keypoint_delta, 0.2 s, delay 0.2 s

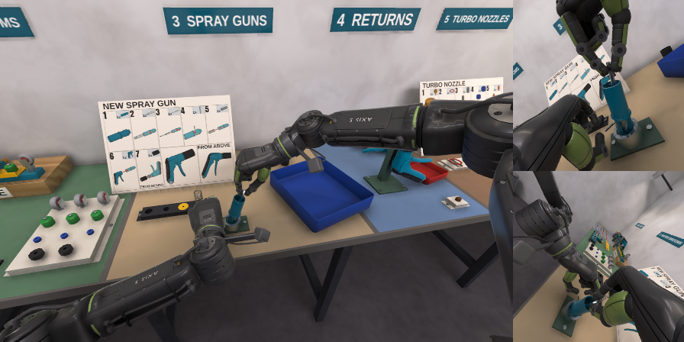R -32 369 430, -30 95 4, -94 -29 -16, 0, tips 16 37 124, 16 54 125, 7 45 63, -10 43 56, -22 41 51. L -112 463 423, -10 83 54, 28 55 -79, 5, tips 17 -33 106, 18 -62 108, 6 -43 74, -10 -40 66, -22 -39 60. Base. Head -11 35. Camera 1283, 0 58 81, 100 0 0

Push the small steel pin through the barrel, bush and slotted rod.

R500500500504501501496498499t500509497i501492497m500499500r500500500l500500500 L500502499500498504502503497t500500500i500500500m500500500r500500500l501499499 B500500500
